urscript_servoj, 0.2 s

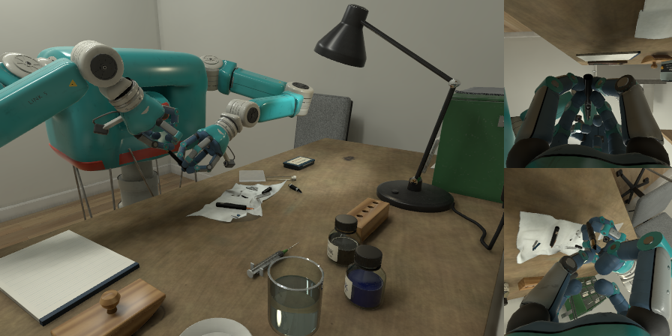R joints 54 53 -29 129 97 -81 -15, 355 -109 152, -4 63 -78, -5 78 63, 6, tips 0 0 123, 19 0 91, 0 20 91, -19 0 91. L joints 70 43 -72 122 -103 28 130, 342 -62 91, -5 -88 -48, 73 29 -61, 11, tips 0 13 121, 12 0 121, 0 -12 121, -12 0 121. Torso joints 310. Camera 930 -500 315, -63 72 -31, 75 66 -1
servoj([0.9360, 0.9257, -0.5037, 2.2582, 1.6916, -1.4072, -0.2674]) # right
rq_move(242) # right
set_thumb([0.000, 0.000, 0.123]) # right
set_index([0.019, 0.000, 0.091]) # right
set_middle([0.000, 0.020, 0.091]) # right
set_ring([-0.019, 0.000, 0.091]) # right
servoj([1.2147, 0.7567, -1.2625, 2.1259, -1.8040, 0.4867, 2.2669]) # left
rq_move(233) # left
set_thumb([0.000, 0.013, 0.121]) # left
set_index([0.012, 0.000, 0.121]) # left
set_middle([0.000, -0.012, 0.121]) # left
set_ring([-0.012, 0.000, 0.121]) # left
set_torso([0.310])

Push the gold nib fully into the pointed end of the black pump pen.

servoj([0.9234, 0.9278, -0.5072, 2.2677, 1.6829, -1.4018, -0.2690]) # right
rq_move(241) # right
rq_move(255) # left
set_thumb([0.001, -0.005, 0.110]) # left
set_index([-0.009, 0.000, 0.107]) # left
set_middle([0.004, 0.009, 0.107]) # left
set_ring([0.007, 0.000, 0.110]) # left
